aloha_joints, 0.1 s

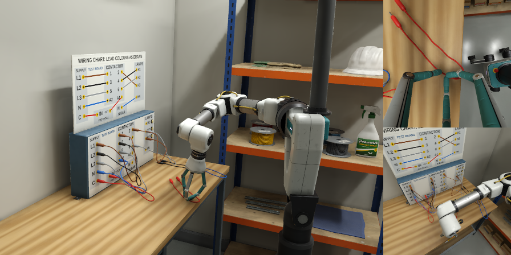R joints 89 55 -101 124 -111 85 116, 412 -209 860, 15 -14 -98, -70 69 -21, 9, tips 0 -23 200, 5 0 195, -5 0 195. Torso joints 360. Base. Camera 270 1229 1525, 10 -97 -24, -99 -11 5
[1.549, 0.957, -1.767, 2.156, -1.932, 1.478, 2.022, 0.05, 0.000, -0.023, 0.200, 0.005, 0.000, 0.195, -0.005, 0.000, 0.195, 0.360, 0.000, 0.000, 0.000]

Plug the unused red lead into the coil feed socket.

[1.590, 0.950, -1.753, 2.188, -1.940, 1.547, 2.057, 0.15, 0.000, -0.018, 0.199, 0.017, 0.010, 0.199, -0.017, 0.010, 0.199, 0.360, 0.000, 0.000, 0.000]
